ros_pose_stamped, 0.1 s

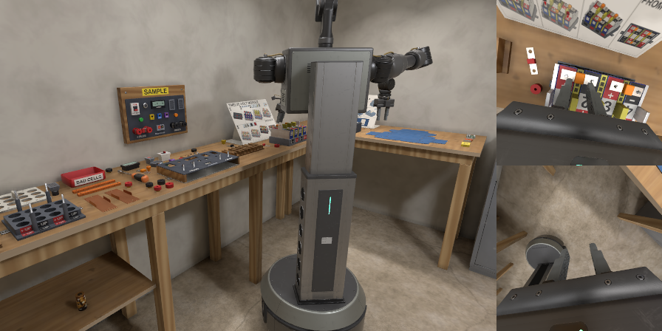R 504 -523 1032, 0 0 -100, 11 -99 0, 39. L 675 96 997, 19 21 -96, 75 -67 0, 27. Base. Camera -1331 404 1321, 95 -4 -30, -5 -100 0
right_pose: {position: {x: 0.5039, y: -0.5231, z: 1.0319}, orientation: {x: 0.999, y: 0.054, z: 0.001, w: 0.000}}
right_gripper: {position: 0.0390}
left_pose: {position: {x: 0.6747, y: 0.0961, z: 0.9974}, orientation: {x: -0.904, y: -0.404, z: -0.129, w: 0.059}}
left_gripper: {position: 0.0268}
base: {forward: 0.0000, left: 0.0000, turn_left: 0.000}

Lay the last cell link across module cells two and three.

right_pose: {position: {x: 0.4701, y: -0.4961, z: 1.0326}, orientation: {x: 0.989, y: 0.145, z: 0.001, w: 0.000}}
right_gripper: {position: 0.0425}
left_pose: {position: {x: 0.6441, y: 0.0646, z: 1.0206}, orientation: {x: -0.911, y: -0.407, z: -0.062, w: 0.030}}
left_gripper: {position: 0.0265}
